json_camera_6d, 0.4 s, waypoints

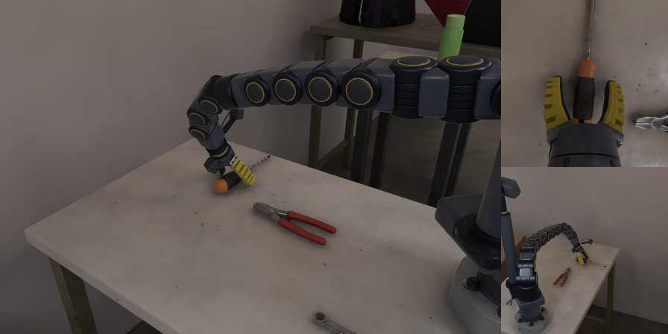R -37 17 980, 31 57 76, 81 26 -53, 59. Camera 526, -1 -87 -50
{"arm": {"position": [-0.037, 0.017, 0.980], "rotation": [0.500, -0.777, 0.383, 0.809, 0.262, -0.526], "gripper": 0.059}}

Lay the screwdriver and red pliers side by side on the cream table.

{"arm": {"position": [-0.037, 0.017, 0.980], "rotation": [0.501, -0.776, 0.383, 0.809, 0.263, -0.526], "gripper": 0.019}}
